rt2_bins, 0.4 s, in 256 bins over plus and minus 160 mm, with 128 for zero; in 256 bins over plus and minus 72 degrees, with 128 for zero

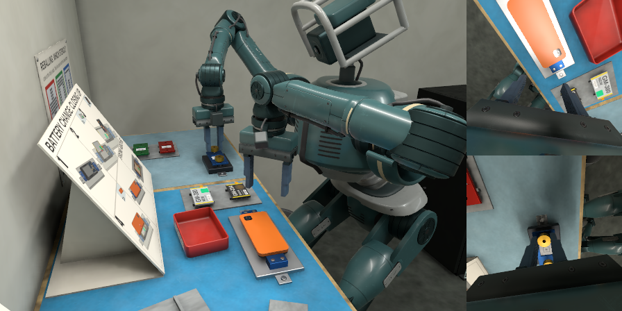R 298 -231 48, 0 -1 -100, -98 18 0, 24. L 347 105 81, 1 0 -100, 53 -85 0, 70. Base. Camera 755 670 442, -46 -80 -39, -86 50 -1

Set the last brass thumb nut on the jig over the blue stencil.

0 129 128 127 128 128 193 165 128 128 128 128 128 128 93 128 128 128
